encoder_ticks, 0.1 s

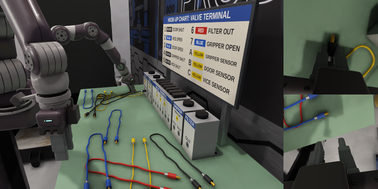R joints 52 7 20 118 0 35 -42, 250 -432 164, 0 0 -100, -18 -98 0, 30. L joints 18 51 21 75 -36 10 48, 582 381 17, 36 23 -90, 53 -85 0, 15. Torso joints 734. Base. Camera 345 -841 448, 23 91 -35, 97 -25 -1
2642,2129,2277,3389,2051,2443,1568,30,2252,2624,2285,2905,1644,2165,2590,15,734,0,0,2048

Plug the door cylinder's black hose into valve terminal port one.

2642,2129,2277,3389,2051,2443,1568,30,2253,2621,2284,2907,1644,2167,2589,0,734,0,0,2048
